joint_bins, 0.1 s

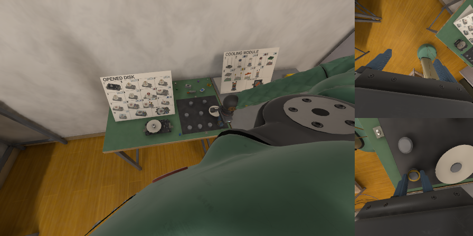R joints 69 94 -121 131 -129 52 -17, 331 -511 25, 0 0 -100, 92 -39 0, 32. L joints 159 77 -134 117 113 -106 38, 548 498 643, 0 0 -100, 0 -100 0, 110. Torso joints 870. Base. Head -32 58. Camera 116 -36 770, 45 -28 -85, -52 -85 0

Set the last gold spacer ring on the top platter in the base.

128 129 129 129 129 129 127 1 128 128 128 128 128 128 128 255 128 128 128 128 128 128
